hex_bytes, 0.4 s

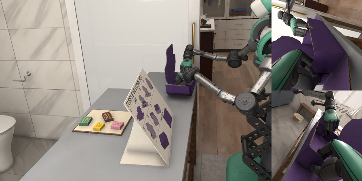R 318 610 1670, -6 96 -26, -31 -27 -91, 0, tips 17 40 123, 26 52 126, 6 51 125, -10 40 59, -21 40 54. L 215 604 1471, -53 79 30, -32 13 -94, 0, tips 13 -38 123, 23 -49 125, 2 -51 124, -10 -43 56, -22 -41 51. Base. Camera 645, -3 38 93, 100 8 0

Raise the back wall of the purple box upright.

7FD80080D80EA067F6FFF7F77F48028008008008008008007FB80A7F38008177D3800800800800800800FFF80C7F47F4800800800800800800800800800800800800800800800
